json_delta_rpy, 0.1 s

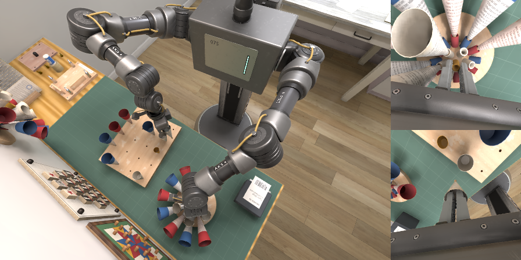R 467 -124 202, 3 12 -99, -65 -75 -11, 5. L 675 124 83, 0 -10 -99, -100 -2 0, 15. Base. Camera 665 190 925, -32 -25 -91, -49 87 -7

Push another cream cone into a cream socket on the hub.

{"right": {"position": {"x": 14.7, "y": 10.0, "z": 6.0}, "rotation": {"roll": 1.5, "pitch": -1.9, "yaw": 6.3}, "grip": 0.07}, "left": {"grip": 0.09}}
